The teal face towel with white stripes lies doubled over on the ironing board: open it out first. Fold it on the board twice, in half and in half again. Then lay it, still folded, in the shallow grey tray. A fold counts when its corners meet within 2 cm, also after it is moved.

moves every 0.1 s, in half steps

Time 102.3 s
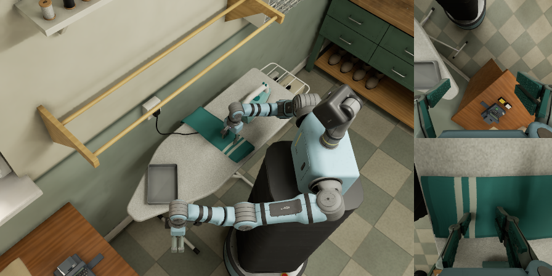C557 R561916521501600500428501569050e620866530 L498872380500600500502500400120e556829381

R501512499
R514506486
R529504472
R539504463
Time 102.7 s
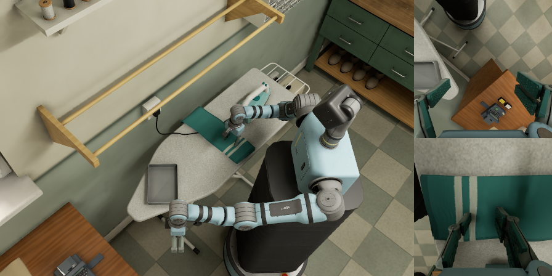C557 R563917518499600501428499569050e623867528 L498872380500600500502500400120e556828381

R543504459
R543502459
R542502460
R541504461
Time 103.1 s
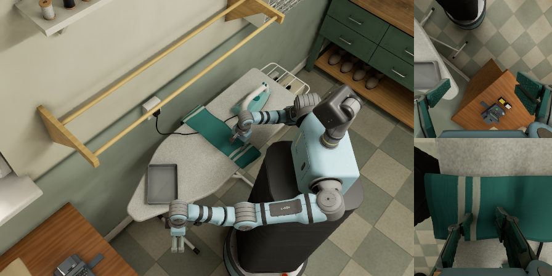C557 R572917510499600501428498569049e630870523 L498872380500600500502500400120e556828381

R538500467499500499500
R520484484500500506500
R497468503501500510500
R472464526499500501500
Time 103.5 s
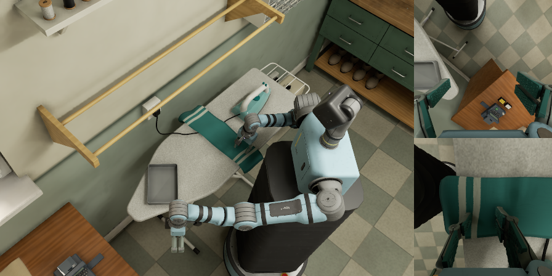C557 R575914507495600502428495569050e635870522 L498872380500600500502500400120e556828381

R454472544496500490500
R442478555
R441480557499500496500 L499502501
R462486536
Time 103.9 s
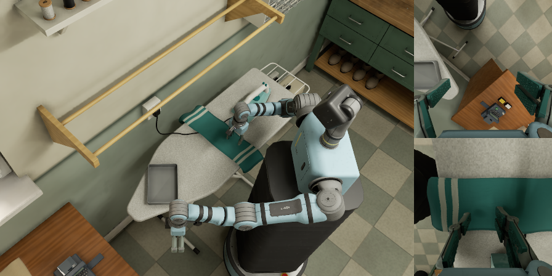C557 R565909517500600500428500569050e622864532 L498872380500600500502500400120e556829381

hold
hold
hold
hold
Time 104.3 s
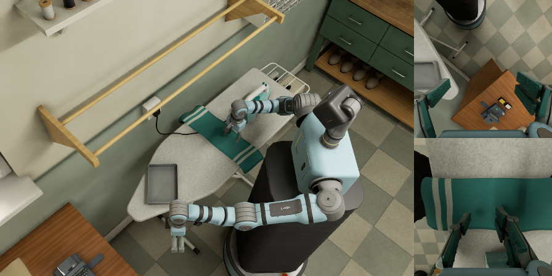C557 R563908519500600500428500569050e620863533 L498872380500600500502500400120e556829381

hold
R499502501
hold
hold
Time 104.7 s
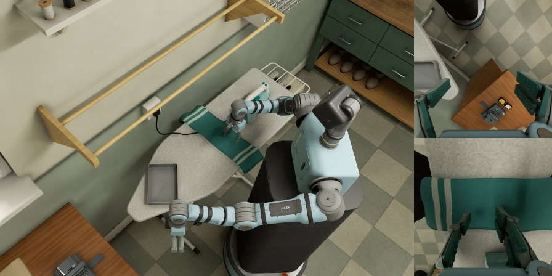C557 R563908519500600500428500569050e620863533 L498872380500600500502500400120e556829381

hold
hold
hold
hold
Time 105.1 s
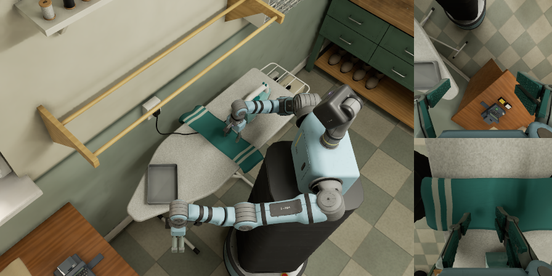C557 R563908519500600500428500569050e620863533 L498872380500600500502500400120e556829381

hold
hold
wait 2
R484510510
R471522519
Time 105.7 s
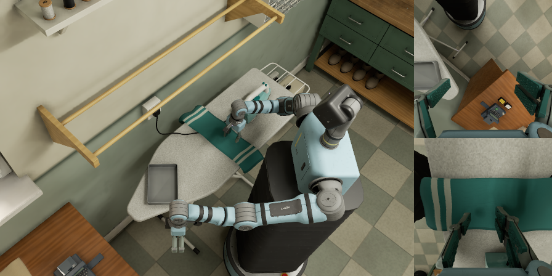C557 R562909519500600500428500569050e620864533 L498872380500600500502500400120e556829381

R473530518
R484530510500500500500
R493528504
R499524501
